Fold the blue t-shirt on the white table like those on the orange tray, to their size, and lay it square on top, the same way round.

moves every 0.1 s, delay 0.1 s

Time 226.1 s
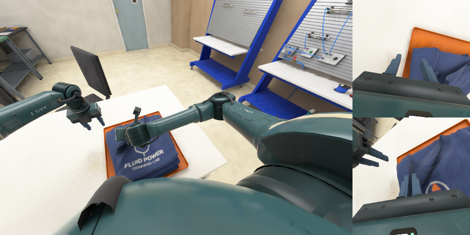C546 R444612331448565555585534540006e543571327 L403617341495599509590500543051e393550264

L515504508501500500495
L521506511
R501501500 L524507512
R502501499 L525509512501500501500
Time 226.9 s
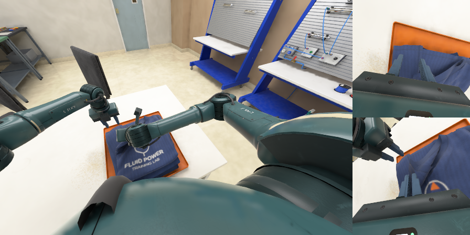C546 R445613331448565555585534540006e543571327 L419624350495599511590500543042e404553272

R501501498e499497502 L510517505
R502501499 L507516504
R502500499 L504515502500500500497
R502500499 L502513500
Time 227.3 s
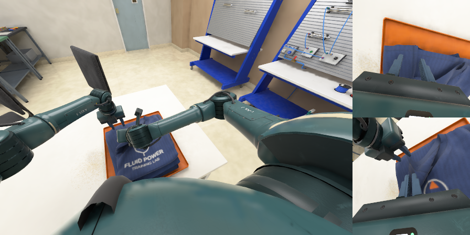C546 R446613330448565555585534540006e543570328 L422631351495599511590500543042e410557274

L501511500
R501501499e499496501 L500509501
R501500499e499494502 L500508500
R501500499 L500506500
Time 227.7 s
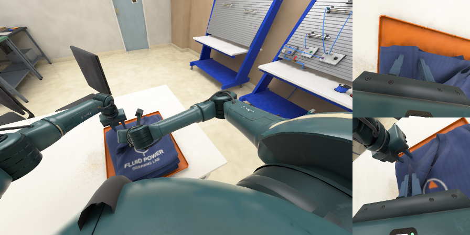C546 R446613329448565555585534540006e544570328 L423635352495599511590500543039e413560275

R501501499 L500505500
hold
L500505500
hold
hold
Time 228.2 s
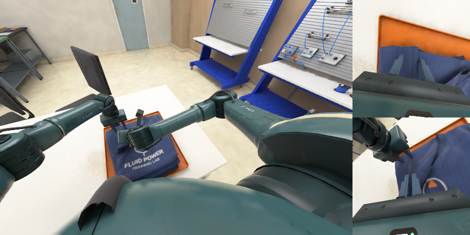C546 R446613329448565555585534540006e544569328 L423636352494599510590501543040e413560275

hold
L501504500501500499496
L502503501501500499490
L503503501
L505503502500501499495
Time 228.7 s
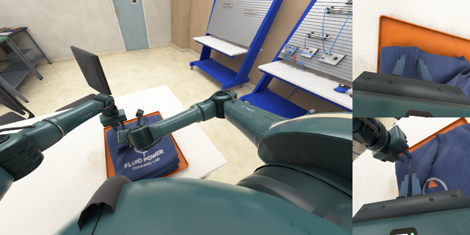C546 R447613329448565555585534540006e544569328 L423636352494599511590501543030e413560275

L505502502
L505503501500500499494
L505503501
L505503502500500499494
